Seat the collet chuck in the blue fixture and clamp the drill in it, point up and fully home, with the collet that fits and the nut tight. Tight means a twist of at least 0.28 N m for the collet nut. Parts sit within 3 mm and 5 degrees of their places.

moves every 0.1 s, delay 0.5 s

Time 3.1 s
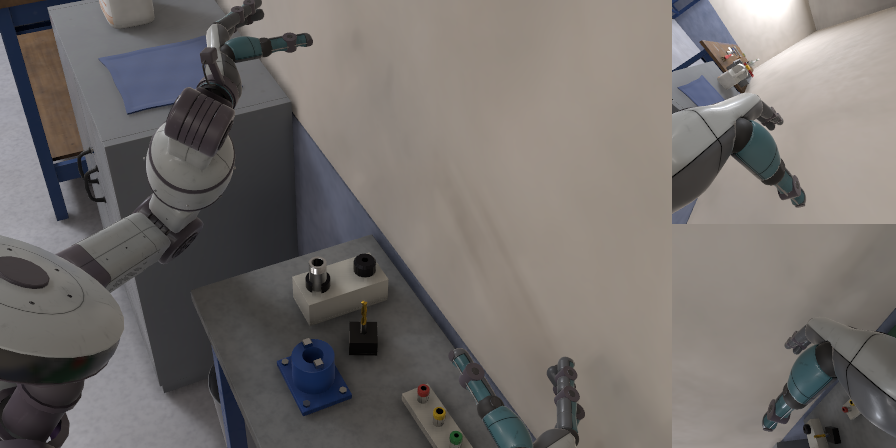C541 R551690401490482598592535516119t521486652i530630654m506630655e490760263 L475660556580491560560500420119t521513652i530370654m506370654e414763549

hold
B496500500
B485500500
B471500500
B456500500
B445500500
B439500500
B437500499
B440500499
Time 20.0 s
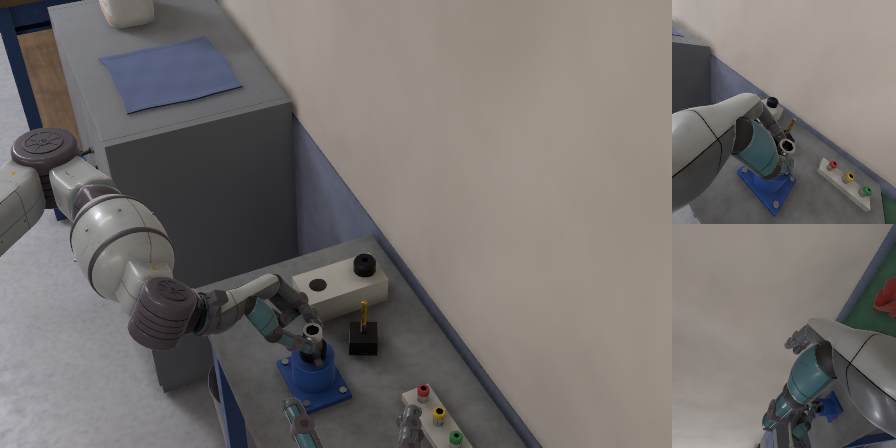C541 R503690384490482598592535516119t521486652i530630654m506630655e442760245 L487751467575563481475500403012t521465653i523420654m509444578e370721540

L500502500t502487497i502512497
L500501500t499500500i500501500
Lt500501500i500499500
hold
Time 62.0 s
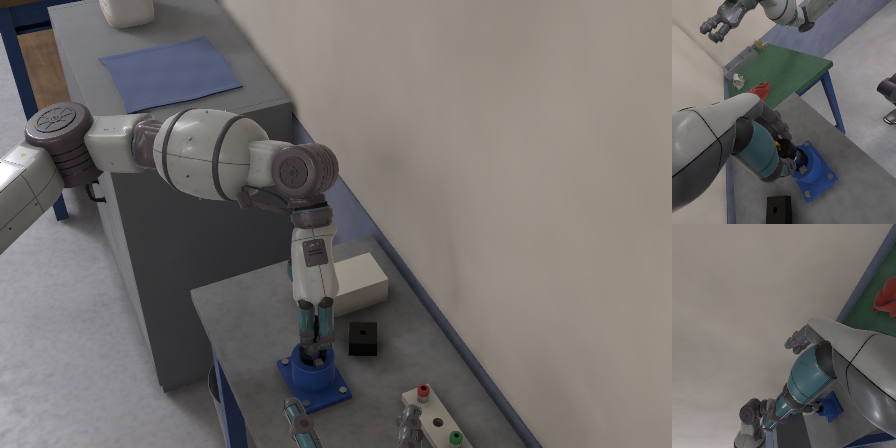C541 R503690384490482598592535516119t521486652i530630654m506630655e442760245 L488745466500600500477500597032t522470653i535418655m509416654e384704534

L499500500500471500500i500499500m500499500e475490510
L499500500500462500500t500501500i500499500m500499500
L499499500500459499500t501503500i500497500m500497500e470480509
L499500500499461499500t500504500i500493500m500495500
L500500499499463499500t500502500i499494500
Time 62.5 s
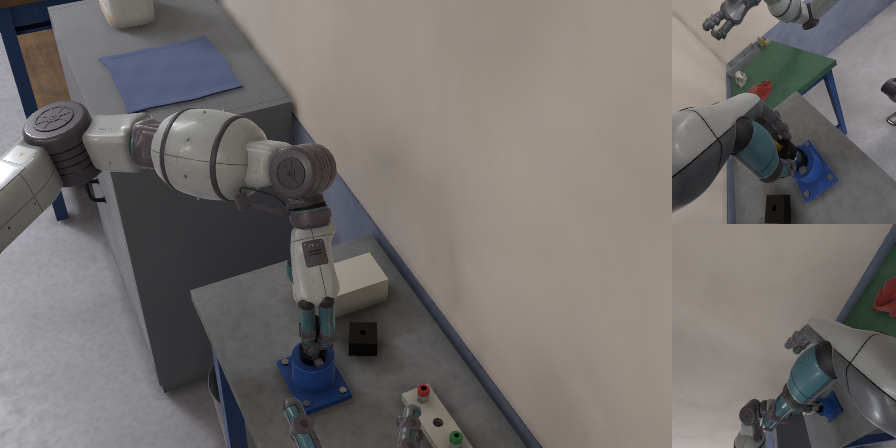C541 R503690384490482598592535516119t521486652i530630654m506630655e442760245 L488745466499600501468499595035t521472653i534417655m509415654e380702535

L500501500500463499500i499497500m500498500
L500501499501463499500
L500500499501462499500m500501500e506501498
L500500499501459499500t500499500e516513497
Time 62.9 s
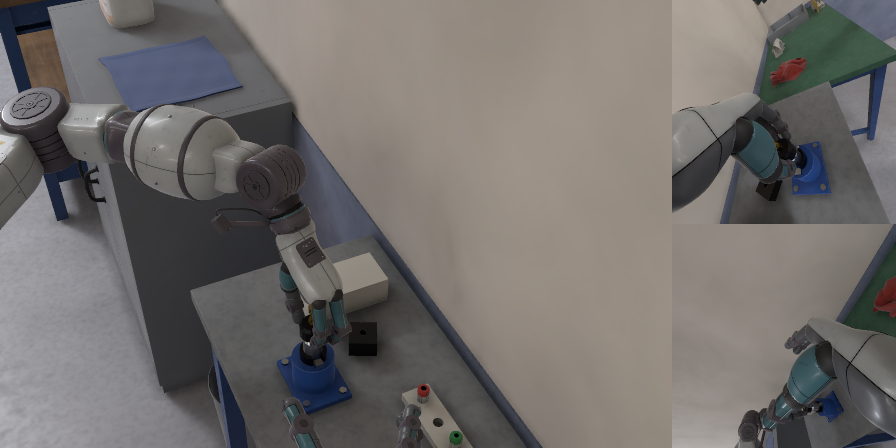C541 R503690384490482598592535516119t521486652i530630654m506630655e442760245 L488745466498600501424498565040t522474653i535414655m509412655e370695538

L500501500501455500500
L501500500501452500500
L501500499501450500500
L501500499502448501500e545482473
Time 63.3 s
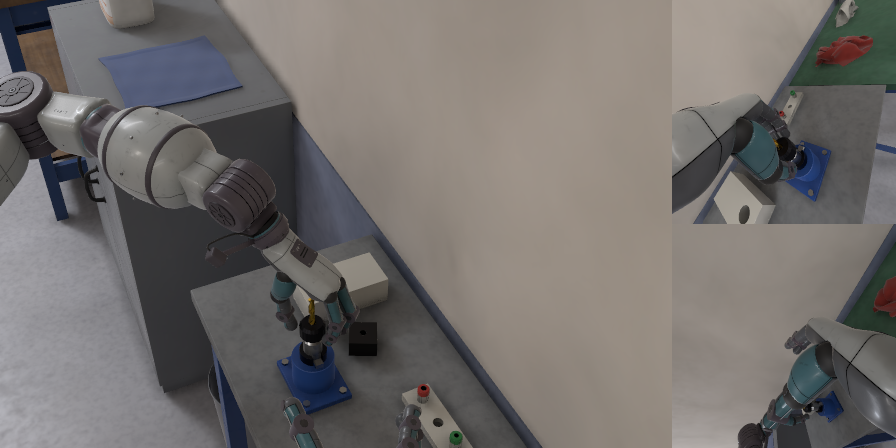C541 R503690384490482598592535516119t521486652i530630654m506630655e442760245 L488745466499600500402499518045t522475653i534409655m509409655e369692538

L501501499502448501500
L501500499502448502500e547480465
L500501499502448502500e542462458
L500499499502448502500e536455455
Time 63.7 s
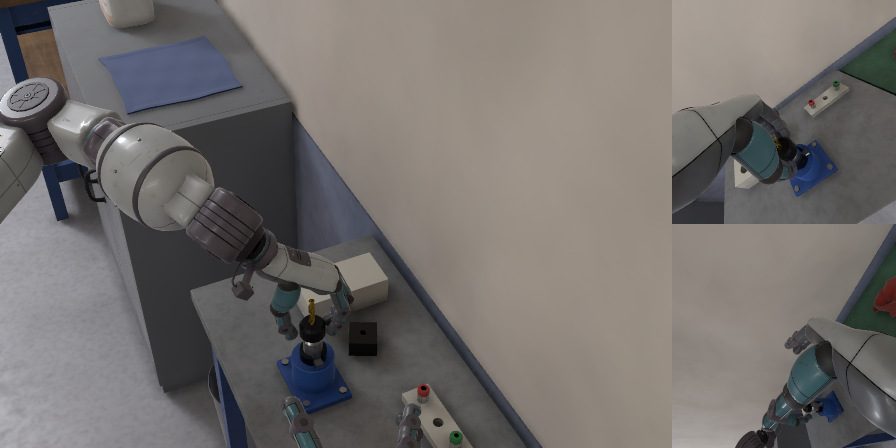C541 R503690384490482598592535516119t521486652i530630654m506630655e442760245 L488745466500600498411499454044t522474653i534409655m509410654e380692533

L500498499502448502500e532458454
L500499500501448502500e528464455
L501499500501449502500e524468457
L500500500501459502500e518480468
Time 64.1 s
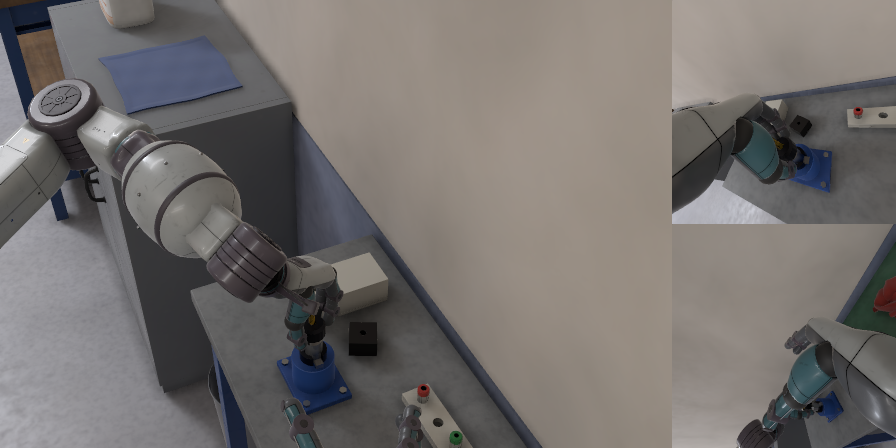C541 R503690384490482598592535516119t521486652i530630654m506630655e442760245 L488745466500600498466498406044t522474653i534409655m509410654e398682520

L500498500501472501500
L500499500500486501500
L500500500500495501500
hold
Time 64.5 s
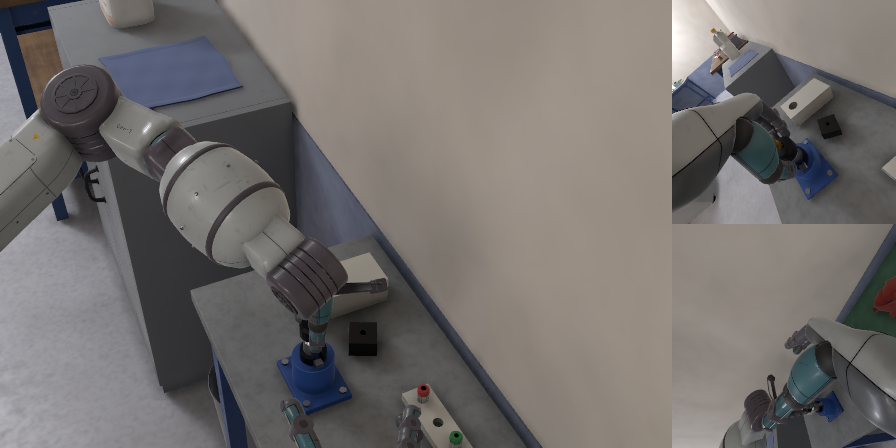C541 R503690384490482598592535516119t521486652i530630654m506630655e442760245 L488745466501600499539499408044t522474653i534409655m509410655e409667503

hold
Lt500499500i500502500m500501500
Lt500495500i500505500m500505500
Li500506500
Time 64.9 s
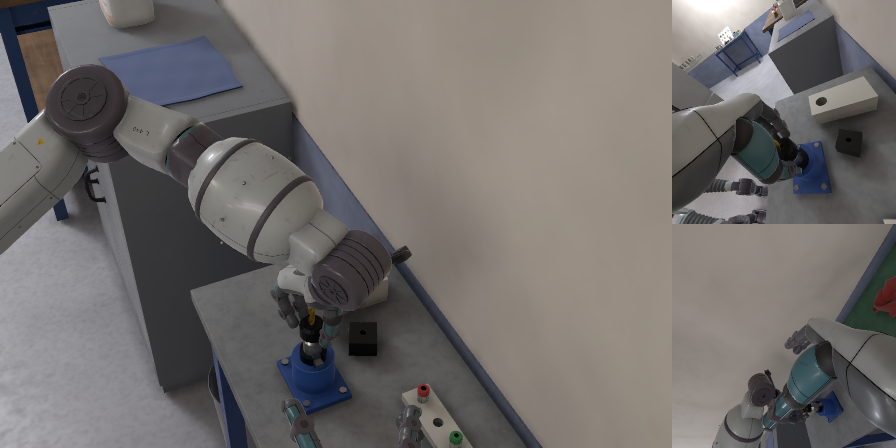C541 R503690384490482598592535516119t521486652i530630654m506630655e442760245 L488745466500600500568500427044t522474653i534409655m509410654e412666498

Lt500495500i500506500m500505500
Lt500501500i500506500m500505500
Li500501500m500505500
Lt500496499i500503499m500501499
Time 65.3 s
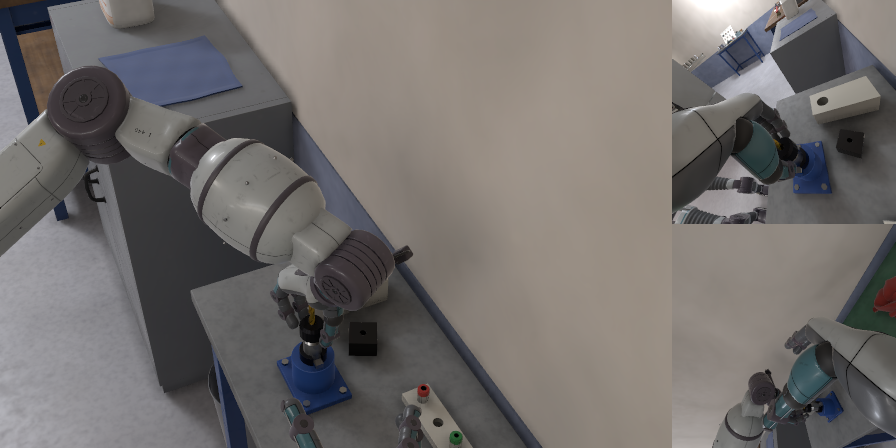C541 R503690384490482598592535516119t521486652i530630654m506630655e442760245 L488745466499600500568501427042t522474653i534411655m509410654e412666498

Lt501487497i499506498m499503498
L500501500500501500500t501483497i499507498m499504498
L500500500500507500500t501485497i499507498
L500500500500517500500i499508498m500505498
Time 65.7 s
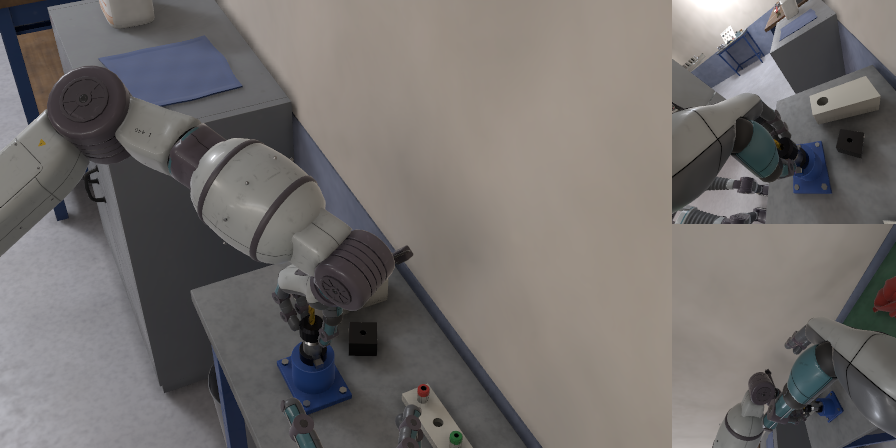C541 R503690384490482598592535516119t521486652i530630654m506630655e442760245 L488745466499600500568501427035t522472654i534416655m509416655e412666498

L500500500500531500500t501485497i499509498m500506498e487493509
L499500500500544500500
L499500500500551499500t501484496i499510498e471491523
L499500500500553499500t501482496m500507498
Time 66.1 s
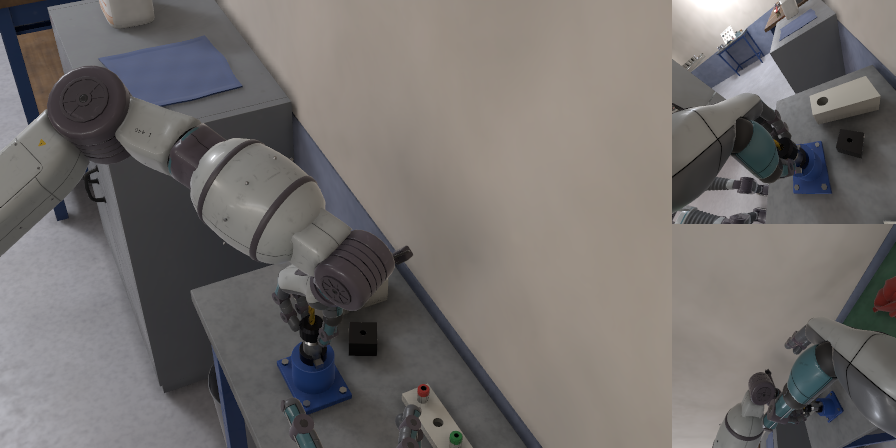C541 R503690384490482598592535516119t521486652i530630654m506630655e442760245 L488745466499600500567501426033t522470653i534416655m509417654e412665498

L499500500499554499500i498511498e464516540
L500501500499554499500i498511497m500508497e462539551
L500501501499553499500e461551552
L499501501499553499500
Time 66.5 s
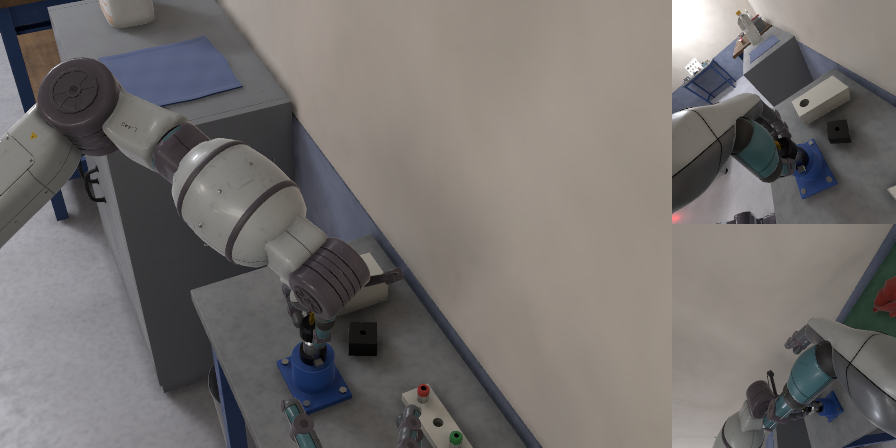C541 R503690384490482598592535516119t521486652i530630654m506630655e442760245 L488745466499600500524501403032t522469653i534416655m509417654e404663505

L499500500498552499500
L499500499498551499500
L499500500498548499500e464524523
L499501500498544499500
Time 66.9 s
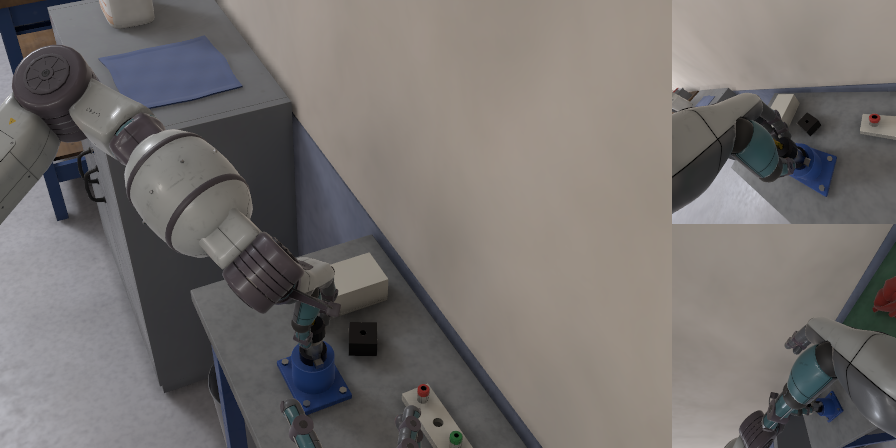C541 R503690384490482598592535516119t521486652i530630654m506630655e442760245 L488745466498600501449500414032t521469653i534416655m509417654e389674522

L499501500498541500500
L499500500498539500500e486515509
L500501500498537500500
L500500500498534500500
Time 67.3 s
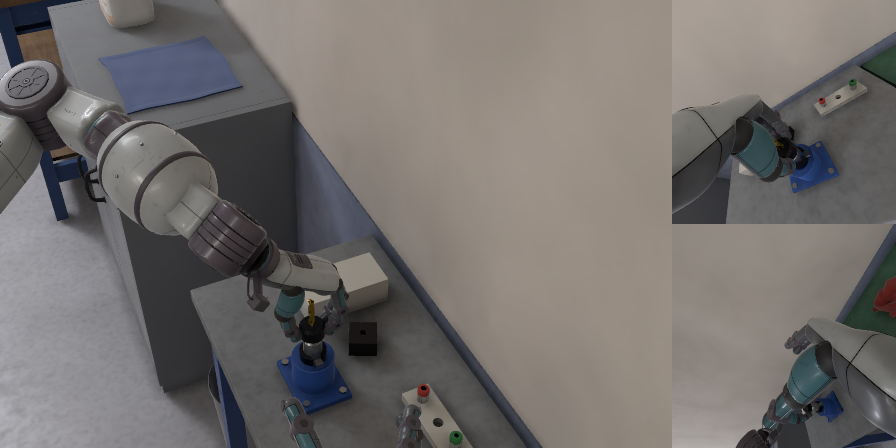C541 R503690384490483598592535516119t521486652i530630654m506630655e442760245 L488745466499600502404499471032t521469653i534416655m509417654e373686535

L500500500498525501500
L500500500499517501500
L500500499499513500500t502483496m500507498
L499500499499512500500t502488497i499508498m500505499
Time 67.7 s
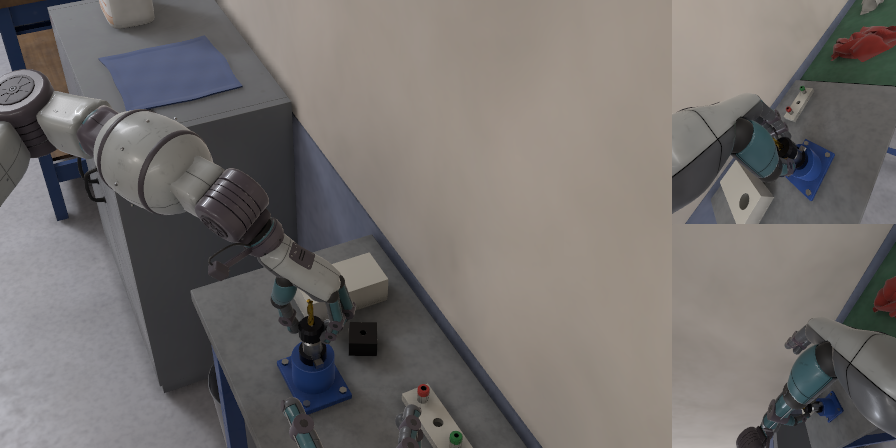C541 R503690384490483598592535516119t521486652i530630654m506630655e442760245 L488745466500600502404499529032t521469653i534416655m509417654e368692538

L499500500500512500500t502487497e506502498
L500500499500513501500t502485497i499509498m500507498
L500500499500513501500t503483496i498510497
L499500500499512501500t502487497i498508498m500505498
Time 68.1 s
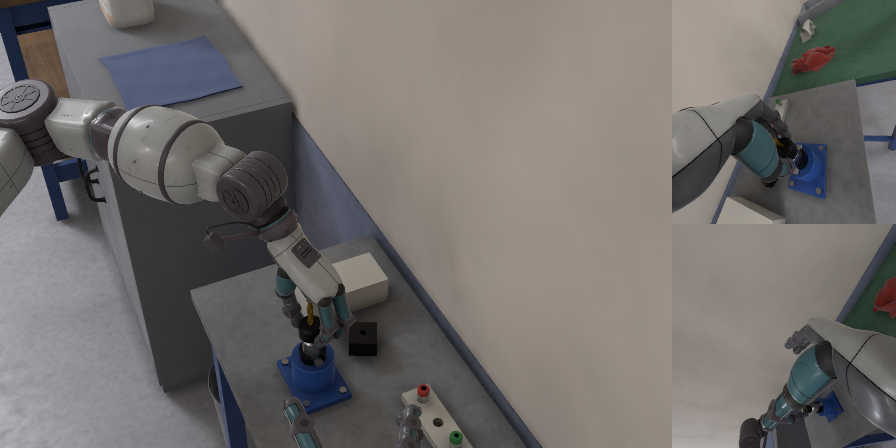C541 R503690384490483598592535516119t521486652i530630654m506630655e442760245 L488745466500600501420499559032t521469653i534416655m509417654e370697539

L499500500500513500500t502485497i499509498m500506498
L499500500500514500500t502486497
L500500499500515500500t502485497
L500500499500515501500t502486497m500505498e513503495
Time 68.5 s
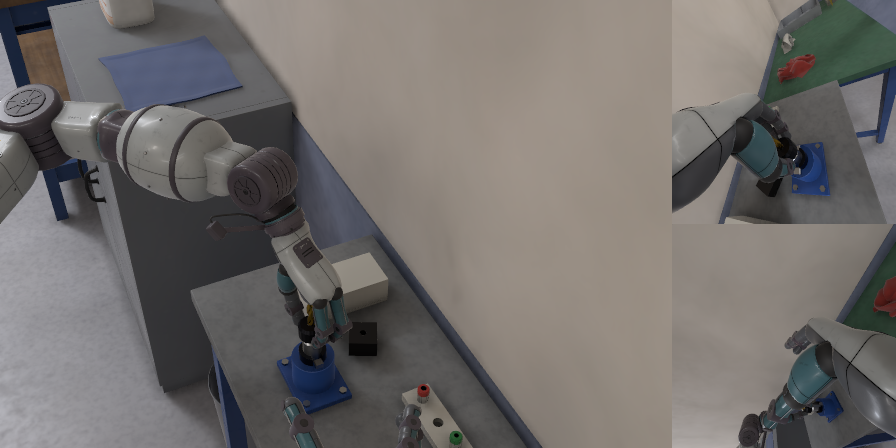C541 R503690384490482598592535516119t521486652i530630654m506630655e442760245 L488745466500600500432500573032t521469653i534416655m509417654e373699538

L500500500500515501500
L500500500500515501500t503484496m500506498
L499500500500515500500t502486497m500505499
L499500500500516500500t502484497m500506499e513502494
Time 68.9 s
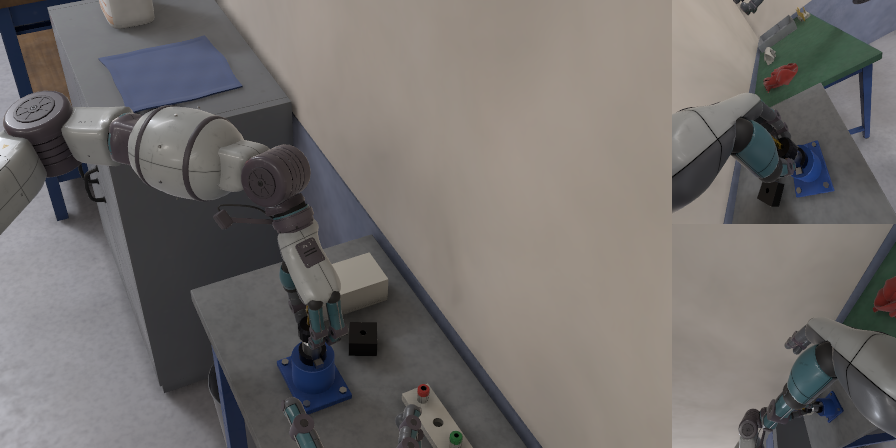C541 R503690384490483598592535516119t521486652i530630654m506630655e442760245 L488745466500600500447500585032t521469653i534416655m509417654e376702537

L499500499500517501500t502482496i498511497m500507498
L500500499500512501500t503483496i498510497
Lt503482496
Lt503481495i498511497
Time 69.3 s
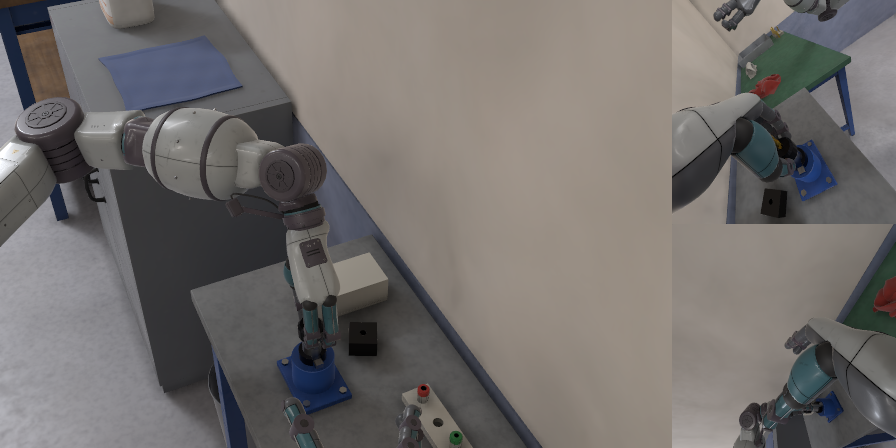C541 R503690384490482598592535516119t521486652i530630654m506630655e442760245 L488745466500600500467500594032t521469653i534416655m509417654e381704535

hold
hold
L499500500500499500500t502484496i499509498m500506498
L499500500500497500500t501493499i500504499m500503499
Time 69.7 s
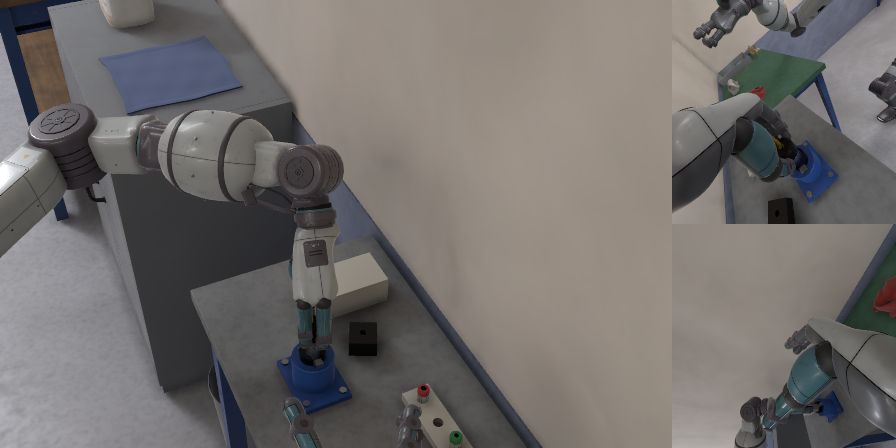C541 R504690384490482598592535516119t521486652i530630654m506630655e442760245 L489745466500600500486500599032t521469653i534416655m509417654e386704533

L499500500500489500500t500501500i500499500m500499500
L499500500500480500500e483494508
L499500500500469500500t501500500m500499500
L499499500500461500500t501500500i500499500m500499500e468486512
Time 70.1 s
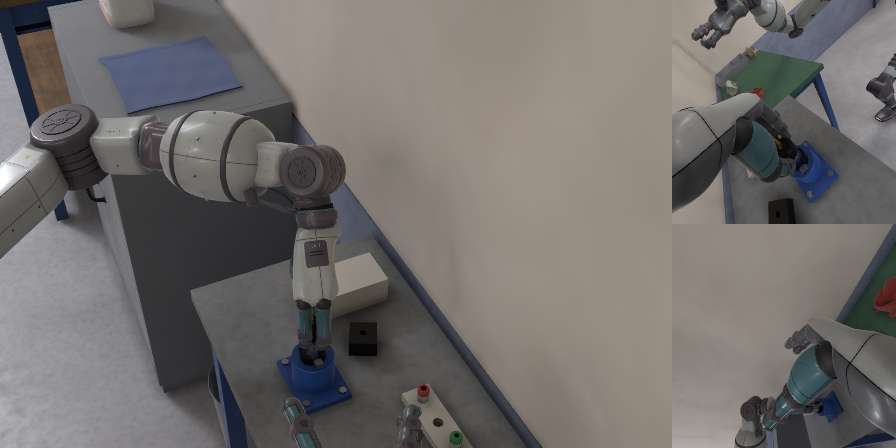C541 R503690384490482598592535516119t521486652i530630654m506630655e442760245 L488745466499600500486500599032t521469653i533416655m509417654e386704533

L499499500500458499500t501501500i500497500m500498500
L500499500500459499500t501504500i500495500m500496500
L500500500500461499500t501503500i500496500e480481504
L500500500500462498500
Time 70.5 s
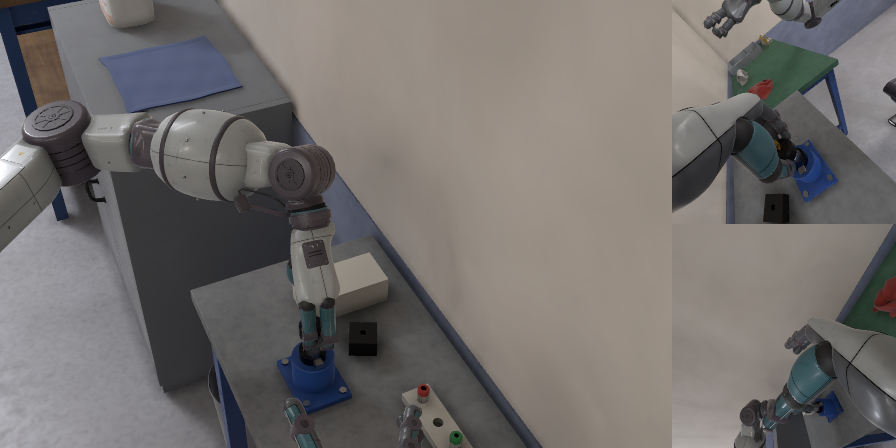C541 R503690384490482598592535516119t521486652i530630654m506630655e442760245 L488745466499600501461499592036t520472653i534415655m509415654e380702535

L500499500500462498500
L499499499500462499500e500495499
L500499499500461499500e510511499
L501501500501458499500e520511495
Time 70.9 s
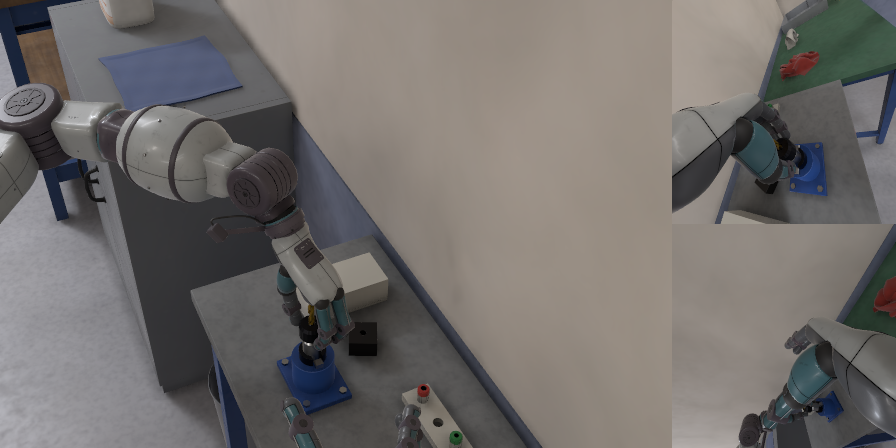C541 R503690384490482598592535516119t521486652i530630654m506630655e442760245 L488746466498600501417498555043t521475653i534410655m509411654e370695538

L502500501501454499500
L501499499501451499500
L501499498501449500500e541481476
L501500499502448500500
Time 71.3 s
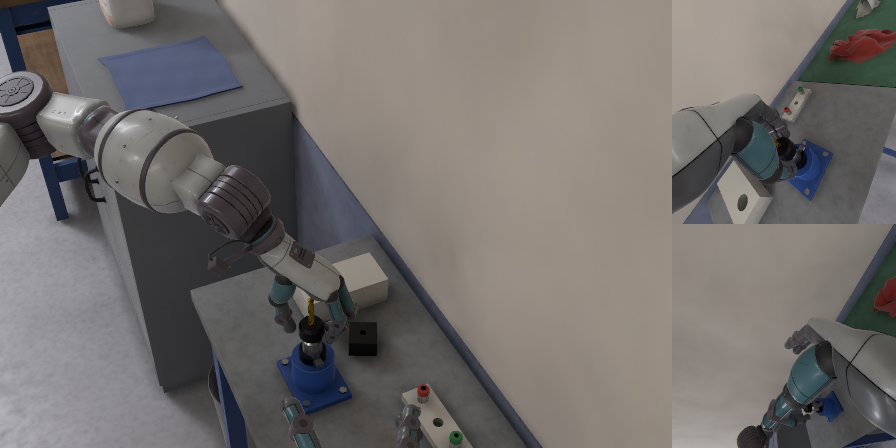C541 R503689384490482598592535516119t521486652i530630654m506630655e442760245 L488745466498600500400498504044t522475653i534410655m509410655e370693538

L501499500502447500500e548484467
L501499500502446501500e545475463
L501499499502446501500e540458456
L501498499502446501500e534450452
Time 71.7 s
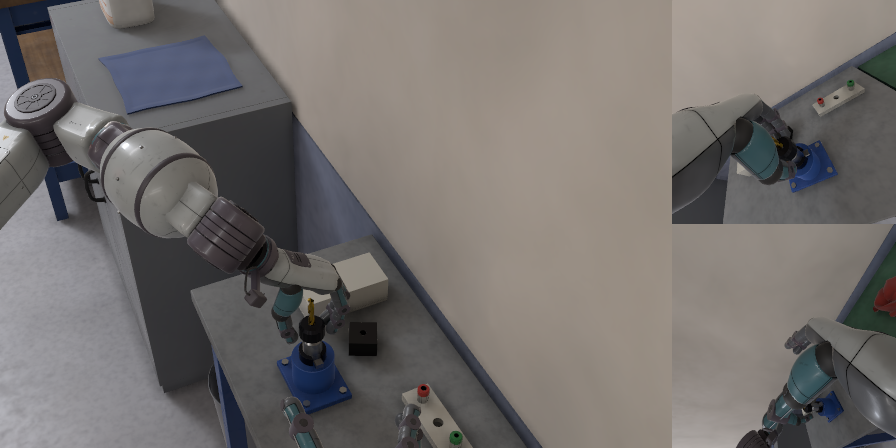C541 R503690384490482598592535516119t521486652i530630654m506630655e442760245 L488745466499600498420498440044t522475653i534410655m509410655e383691532

L501498500502446501500e529456453
L501498501501446501500e526466456
L501499502501453501500e520474463
L502498502501466501500
